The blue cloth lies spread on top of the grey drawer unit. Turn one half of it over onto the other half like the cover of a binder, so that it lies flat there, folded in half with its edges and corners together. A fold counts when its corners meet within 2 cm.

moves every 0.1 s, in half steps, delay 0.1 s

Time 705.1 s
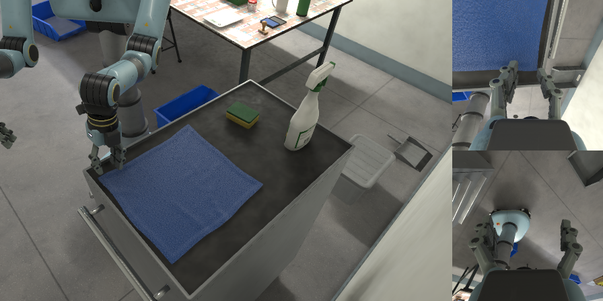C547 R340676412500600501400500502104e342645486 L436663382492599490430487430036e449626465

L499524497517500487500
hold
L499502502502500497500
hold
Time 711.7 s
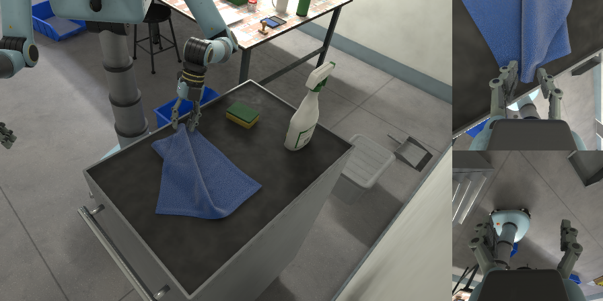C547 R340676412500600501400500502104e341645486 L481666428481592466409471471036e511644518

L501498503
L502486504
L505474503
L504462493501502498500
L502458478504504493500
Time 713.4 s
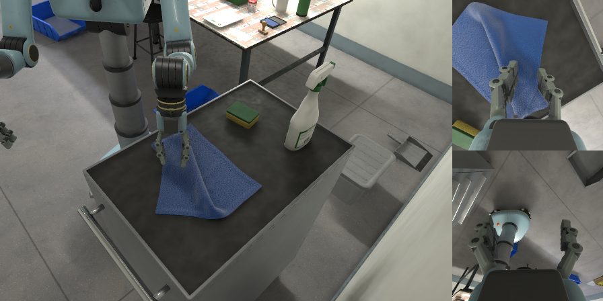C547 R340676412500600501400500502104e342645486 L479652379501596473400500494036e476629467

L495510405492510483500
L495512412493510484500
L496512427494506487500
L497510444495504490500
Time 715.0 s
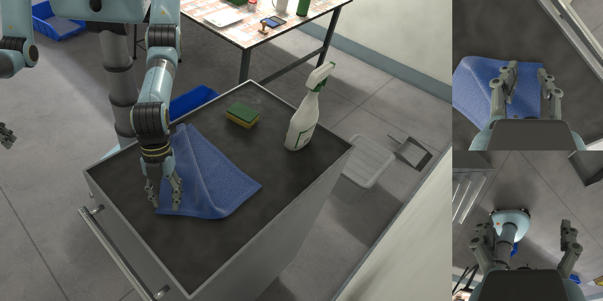C547 R340676412500600501400500502104e342645486 L477666359511595471401513504036e467611455

hold
hold
hold
L503498502500494500500
L507496504500486500500
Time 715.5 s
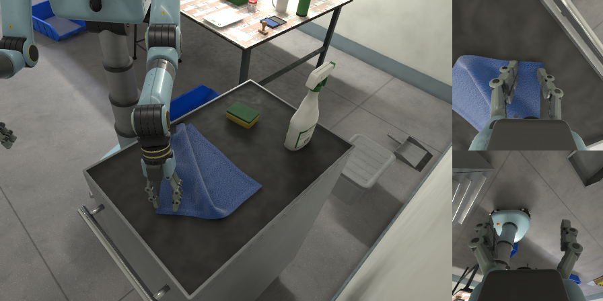C547 R340676412500600501400500502104e342645486 L477667359511595472401513504036e468611455

L509496505500480500500
L509498505499476502500
L506500506500478500500
L506502506501482498500
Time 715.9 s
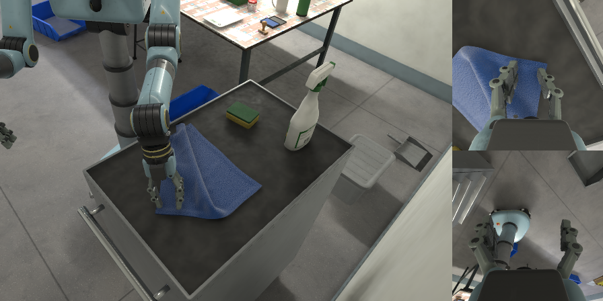C547 R340676412500600501400500502104e342645486 L478667360515595473401512489036e467611454

L503500502501490498500
hold
hold
hold
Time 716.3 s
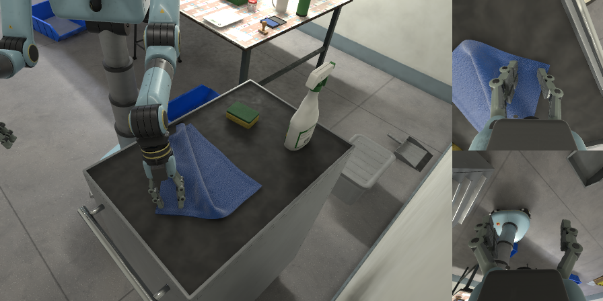C547 R340676412500600501400500502104e342645486 L479667360517595475402513483036e467609454

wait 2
L500498504502508501500
L497498508503516502500
L498498511506524501500
L496498510509530501500
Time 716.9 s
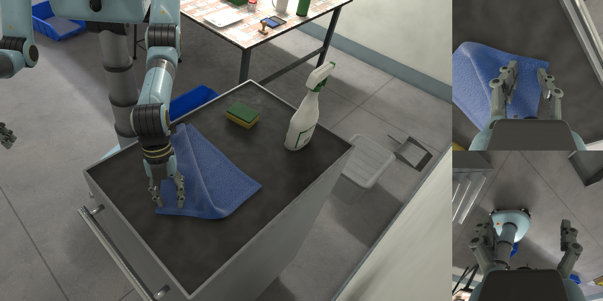C547 R340676412500600501400500502104e342645486 L479667361515596475401513491036e467611454

L496500510511532502500
L497500508508532503500
L499502509507526504500
L499502506504518505500
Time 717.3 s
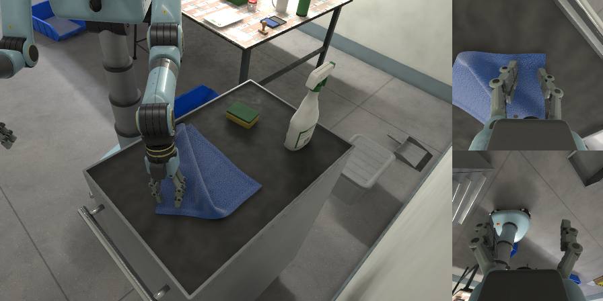C547 R340676412500600501400500502104e342645486 L478667362508597478402511514036e469610454

L498502503502510504500
hold
L499498502
L501498503
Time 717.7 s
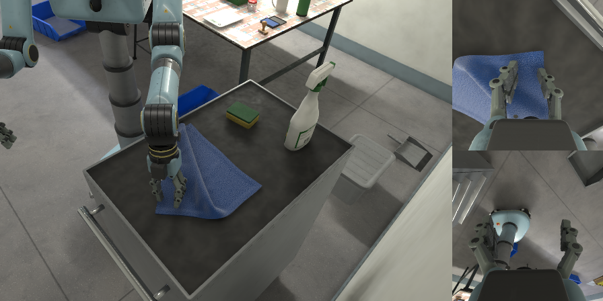C547 R340676412500600501400500502104e342645486 L478668363505598480402509520036e470609454

hold
L501498498
L502494489496496500500
L503490480489494498500
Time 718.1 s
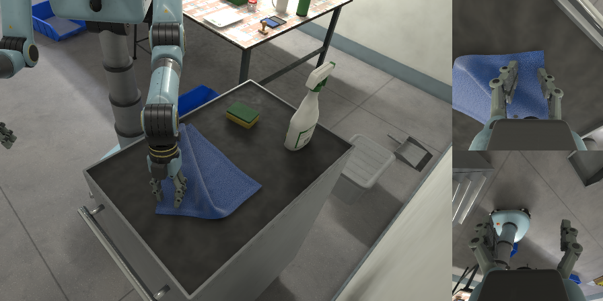C547 R340676412500600501400500502104e342645486 L478668363505598479402509520036e470609454

L502494478486494496500
L500502481486494496500
L500502488
hold
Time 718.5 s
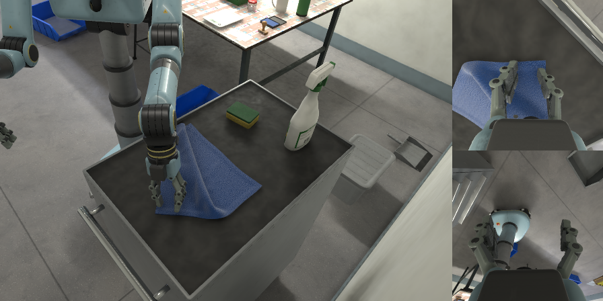C547 R340676412500600501400500502104e342645486 L478667359508595471402512514036e470610454

L500498500498500499500
hold
L499500502
hold
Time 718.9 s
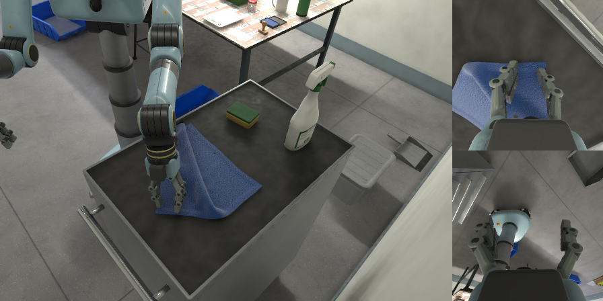C547 R340676412500600501400500502104e342645486 L478667358508595470402513514036e469611455

L502504501
L502508501
L502510501
L500510500
L500510500
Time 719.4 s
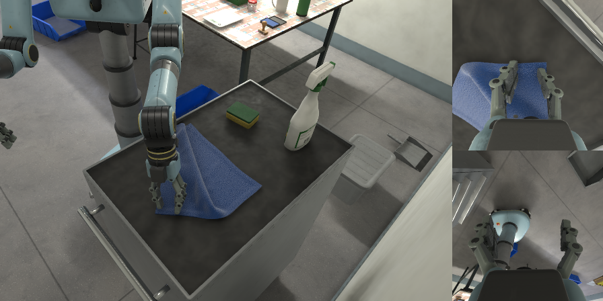C547 R340676412500600501400500502104e342645486 L479669358508595471402513514036e469610454

L499512502
L500500500
L502498501
hold
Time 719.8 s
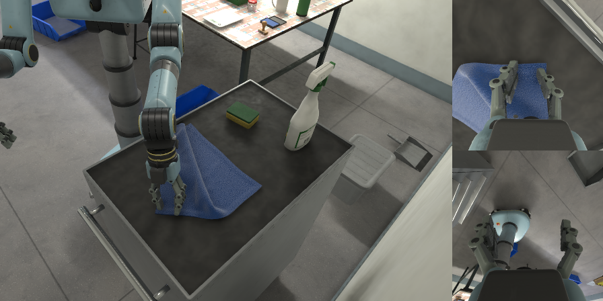C547 R340676412500600501400500502104e342645486 L478669358508595470402513514036e469610454

L499500502
L499500502
hold
hold
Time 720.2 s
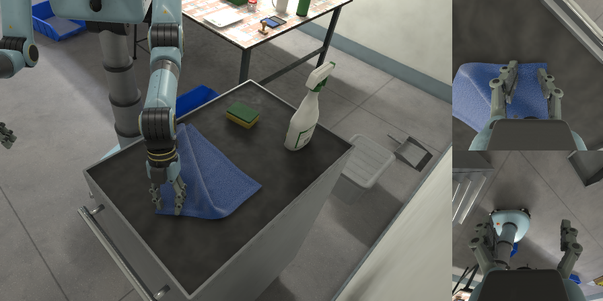C547 R340676412500600501400500502104e342645486 L479669358508595470402513514036e469610454

L502502501
L503506502500500500491
L506506501
L510506499500500500490
L513504498500500500490
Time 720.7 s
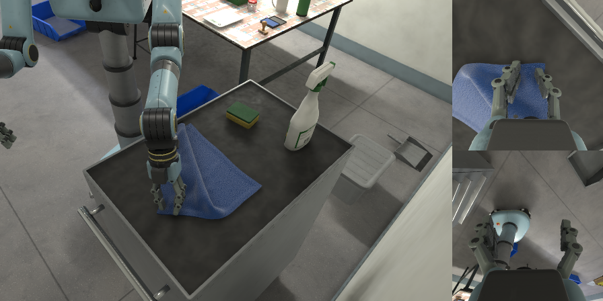C547 R340676412500600501400500502104e342645486 L479670358508595470402513514025e470610454

L514504499500500500490
L512504500500500500491
L510504499500500500493
L507504500501500498494
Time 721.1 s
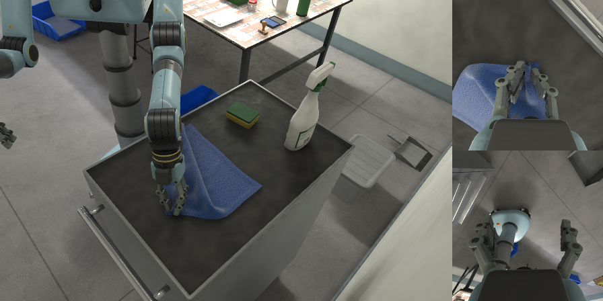C547 R340676412500600501400500502104e342645486 L481670358508595470402512514010e471609454

hold
L502502501500500500500
hold
hold
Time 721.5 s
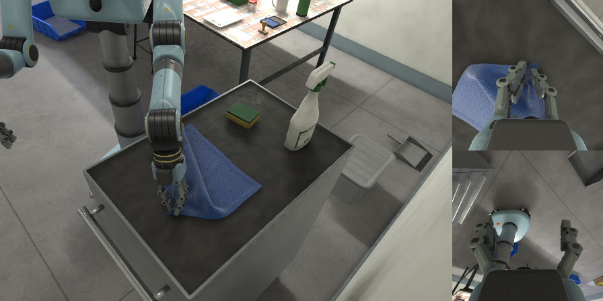C547 R340676412500600501400500502104e342645486 L482670358508595471402513514006e471608453

L505484503501494503490
L513464506504488505500
L529446511506478509500
L543440517507470511500
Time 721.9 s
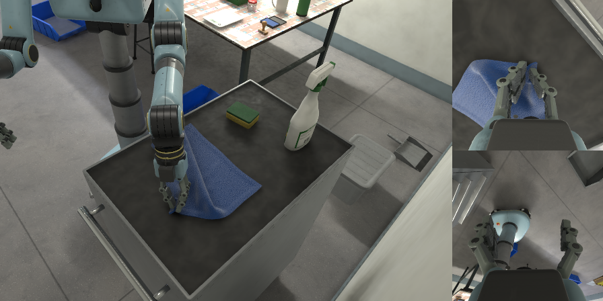C547 R340676412500600501400500502104e342645486 L484665358508596473401511509005e472608454

L553448521507464511500
L559458522507462511500
L559470522504462512500
L561476523503462511500
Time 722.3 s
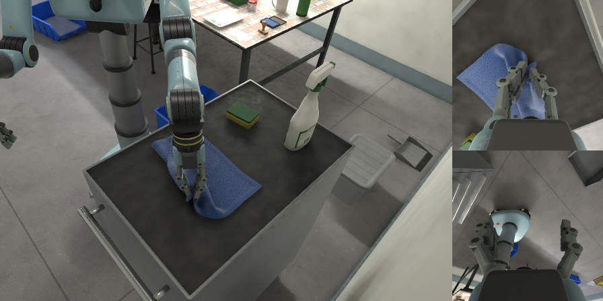C547 R340676412500600501400500502104e341645486 L494656362506598479401503484005e478604453

L562484524504462509500
L562488524502462508500
L564496526502462508500
L568504528502462508500
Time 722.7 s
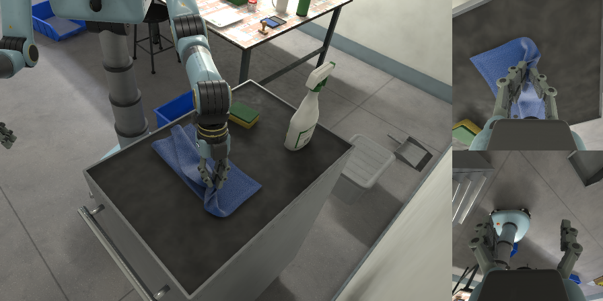C547 R340676412500600501400500502104e341645486 L507653367505598482409497459005e485603454

L568512528502464508500
L566518527501466506500
L555524522500474504500
L542522516501482503500
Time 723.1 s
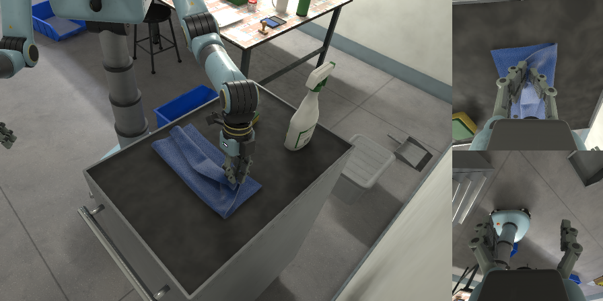C547 R340676412500600501400500502104e341645486 L521656372504599484422493438005e493603457

L523516509
L508504503500496500500
hold
hold
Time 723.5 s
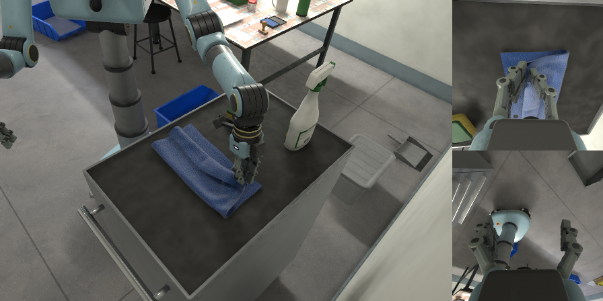C547 R340676412500600501400500502104e341645486 L525659374504599485426493433005e496602458

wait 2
L508508503498500499500
L518520504
L523530505497500498500
L520532503496498500500
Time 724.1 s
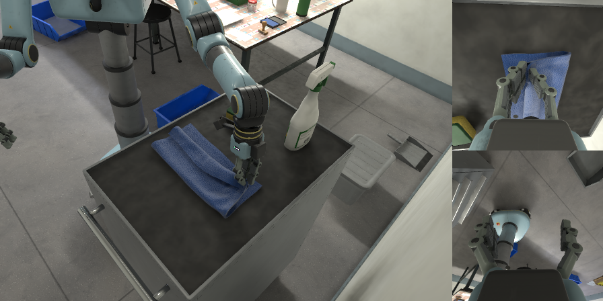C547 R340676412500600501400500502104e342645486 L526661374505599484426493434005e496602458

L514526504497498498500
L510516504497500498531
L503508502
hold
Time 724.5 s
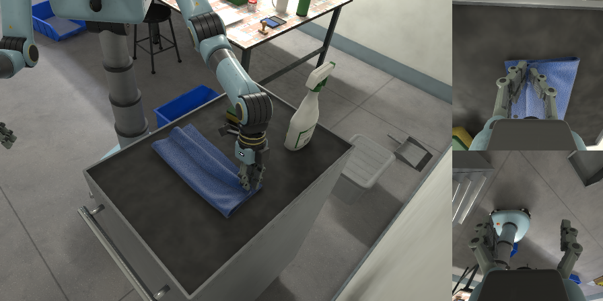C547 R340676412500600501400500502104e342645486 L529666374506598482426492434007e497604459

hold
hold
hold
L502498501
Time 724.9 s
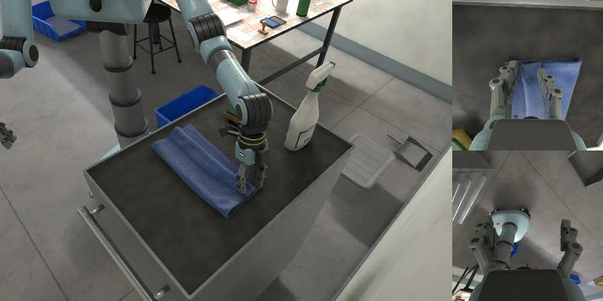C547 R340676412500600501400500502104e342645486 L529667375506598481426492434036e497605459

L509498508
L517498515
L525500525
L527500528
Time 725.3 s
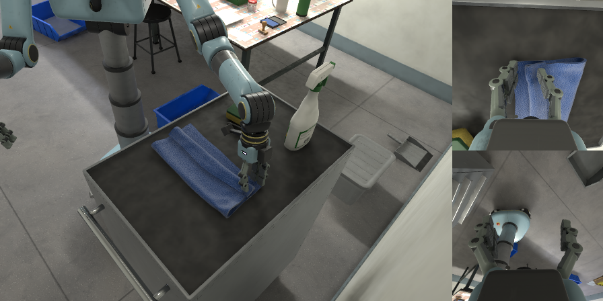C547 R340676412500600501400500502104e342645486 L532666376506598481426492434036e499606461

L530500531
L528498527
L524486522
L516474517502500501540
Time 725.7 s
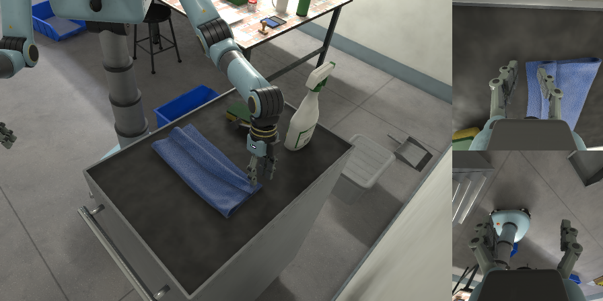C547 R340676412500600501400500502104e341645486 L538666382506598481426492434036e503611466

L504460509502500501540
L492448505502500501540
L473434502504500500540
L454426502506500501540
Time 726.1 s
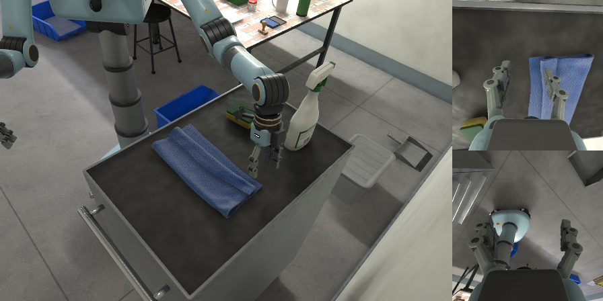C547 R340676412500600501400500502104e342645486 L538658384505598482426492433065e506611467

L433428501504500500532
L423438502503500502500
L420450504503500502500
L422458504503500502500
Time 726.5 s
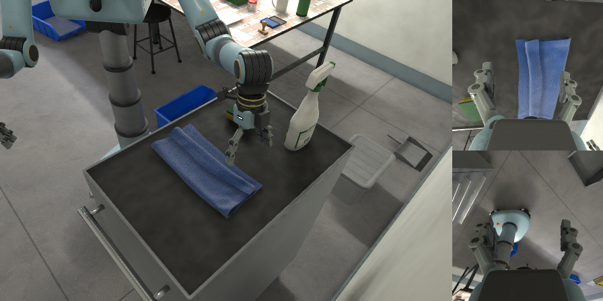C547 R340676412500600501400500502104e342645486 L525644384505599484426493433104e502612466

L432468503
L448476501
L469488500
L487496502
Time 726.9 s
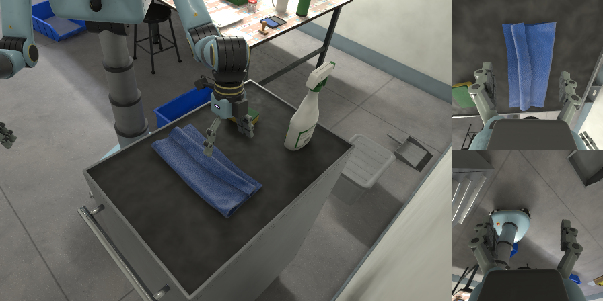C547 R340676412500600501400500502104e342645486 L512638384505599485426494433104e496614464

L499500502502500501500
hold
L500498500
L496500502499500502460
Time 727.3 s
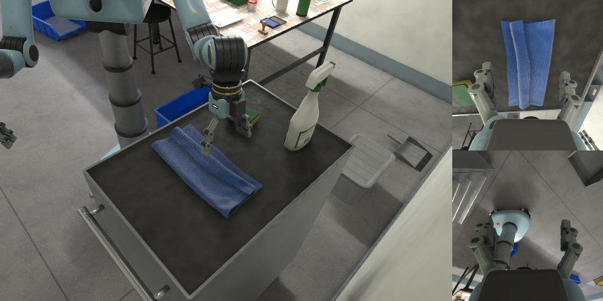C547 R340676412500600501400500502104e342645486 L512638384504599486426494433104e495614463

L481504512493502503460
L463512522491502504460
L438522535487500506460
L424532543489500507460
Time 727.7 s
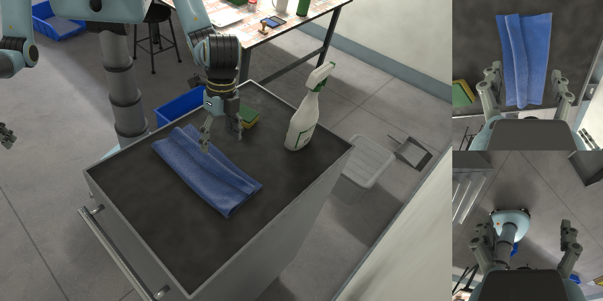C547 R340676412500600501400500502104e341645486 L507639387503598481426489434076e496618466

L419546547493500507460
L423554544497500505460
L431568540500500504473
L441576534502498504500
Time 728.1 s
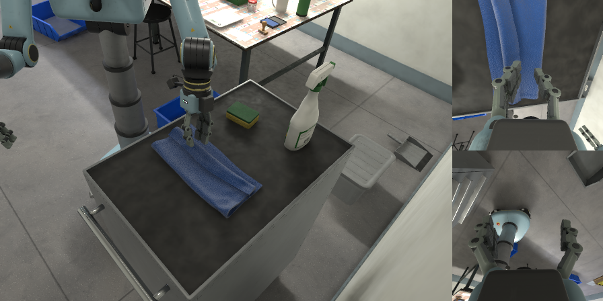C547 R340676412500600501400500502104e341645486 L491648396499597476427483434018e492632476

L459578529505498503500
L476572523
L492558516
L503540514502500501500
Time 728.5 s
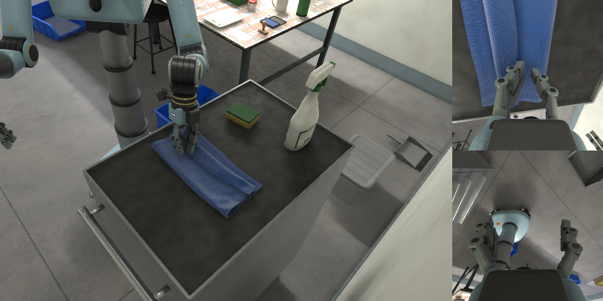C547 R340676412500600501400500502104e342645486 L484664402498598478427483433012e486642485

L512518515
L519506519503500499500
L526500526
L532500532
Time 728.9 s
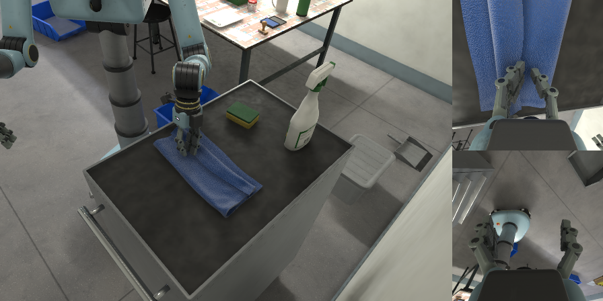C547 R340676412500600501400500502104e342645486 L486668405498598479427484433012e488643489

L535500535502500501500
L535500535
L536498534503500499500
L534500533
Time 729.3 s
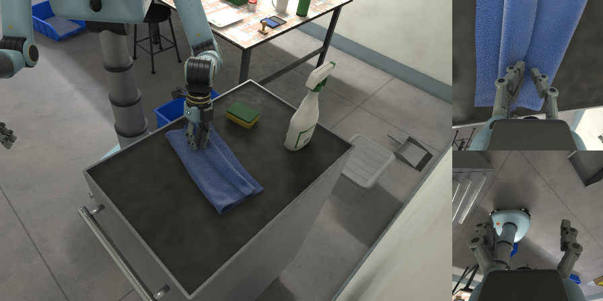C547 R340676412500600501400500502104e341645486 L494668412498598480428485433012e497643495

L536500534
L534496533502500501500
L526484523
L513470513
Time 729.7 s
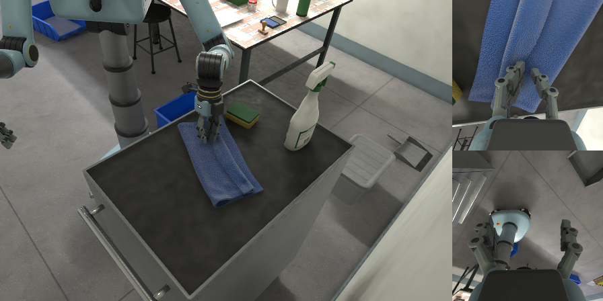C547 R340676412500600501400500502104e341645486 L500667418498598481428485433013e506641501

L506450506503500499500
L502436504503500499540
L496436502499502502540
L489444503496502507540
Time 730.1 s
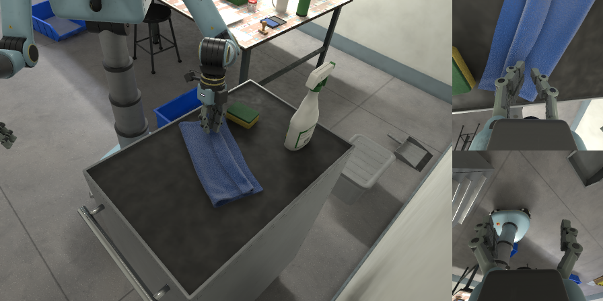C547 R340676412500600501400500502104e342645486 L502657419498598482428486432015e511637500

L471442501491500511540
L453436499487500513540
L437440499486502515540
L434450500486502515540
